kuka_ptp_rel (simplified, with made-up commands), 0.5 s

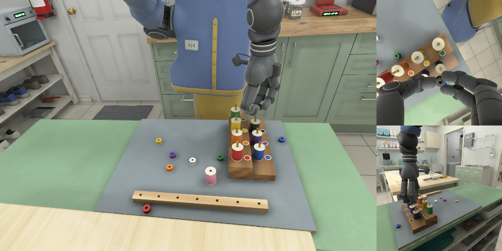R joints 129 -3 -103 109 -57 34 53, 501 268 134, -7 4 -100, -90 43 8, 7, tips 0 -17 157, 15 13 160, -15 13 160. Torso joints 483. Camera 1080 272 509, -73 -30 -61, -32 94 -9

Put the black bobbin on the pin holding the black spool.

PTP_REL {A1 -0.58, A2 0.12, A3 0.06, A4 1.02, A5 0.20, A6 -0.55, A7 -0.23}
GRIP(0.0)
